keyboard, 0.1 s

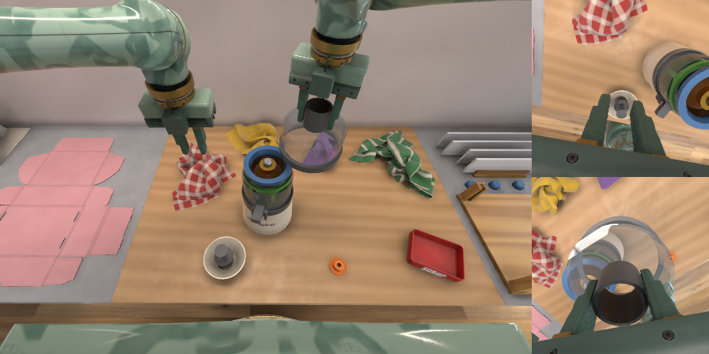R 96 297 350, -1 100 1, 93 1 -38, 47. L -146 349 324, 0 100 0, 100 0 1, 25. Base. Head 0 54. Camera 661, 0 81 58, 100 0 0

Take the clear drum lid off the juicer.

R> d20 f10 w3 e4 x10 L> d19 f5 w3
